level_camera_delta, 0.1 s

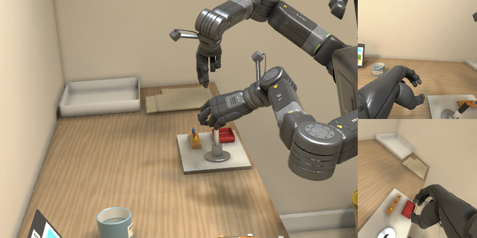R 48 509 1750, 0 100 0, -8 0 100, 25, tips 15 27 124, 24 65 125, 6 67 124, -10 40 66, -21 39 59. L 61 545 1511, -30 71 64, 94 12 31, 26, tips 15 -26 124, 24 -66 125, 6 -67 125, -10 -40 66, -21 -39 59. Base. Camera 741, -2 34 94, 100 6 0

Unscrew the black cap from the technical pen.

R505510480499539501495t500507498i499497499m500496499r500500499l500500499 L514528531520494506503t500501500i500498500m500499500r500500500l500500500 B500500500
